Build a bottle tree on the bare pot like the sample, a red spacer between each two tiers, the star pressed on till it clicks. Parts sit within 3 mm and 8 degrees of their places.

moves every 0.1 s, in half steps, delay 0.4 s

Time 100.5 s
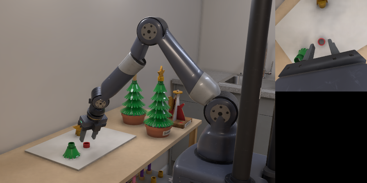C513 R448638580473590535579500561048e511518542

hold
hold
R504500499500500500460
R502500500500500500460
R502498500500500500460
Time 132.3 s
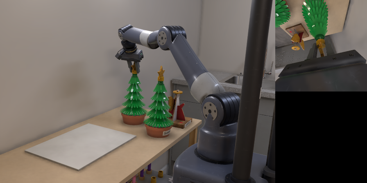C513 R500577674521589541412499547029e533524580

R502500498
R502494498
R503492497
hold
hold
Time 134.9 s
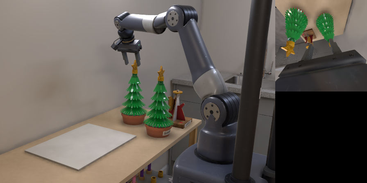C513 R498562641521589540412500547056e542502554

hold
hold
hold
hold
hold
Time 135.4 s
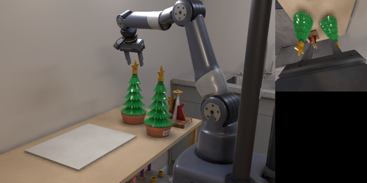C513 R500561635521590539412500547056e545500551

hold
hold
hold
hold
hold
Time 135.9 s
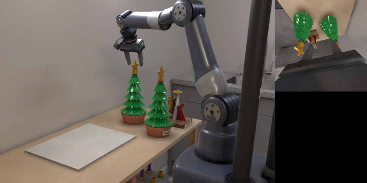C513 R500561635521590539412500547056e545500551

hold
hold
hold
hold
hold
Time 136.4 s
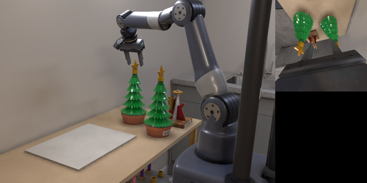C513 R500561635521590539412500547056e545500551

done
